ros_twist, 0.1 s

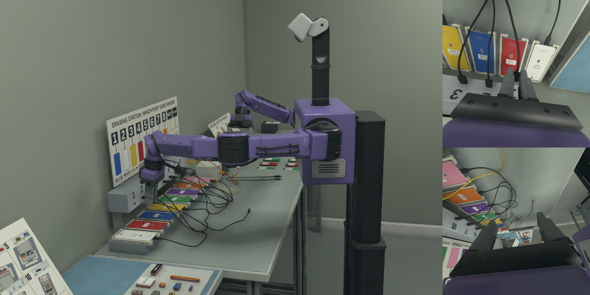R 361 -330 241, 12 56 -82, -98 21 0, 84. L 655 145 151, 19 -4 -98, 21 98 0, 15. Base. Camera 261 1574 691, 9 -97 -24, -100 -8 -5

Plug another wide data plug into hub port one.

right_twist: {linear: {x: 0.000, y: 0.000, z: 0.000}, angular: {x: 0.00, y: 0.00, z: 0.00}}
right_gripper: {position: 0.084}
left_twist: {linear: {x: 0.050, y: -0.013, z: -0.009}, angular: {x: 0.00, y: 0.00, z: 0.00}}
left_gripper: {position: 0.000}
cmd_vel: {linear: {x: 0.000, y: 0.000}, angular: {z: 0.00}}
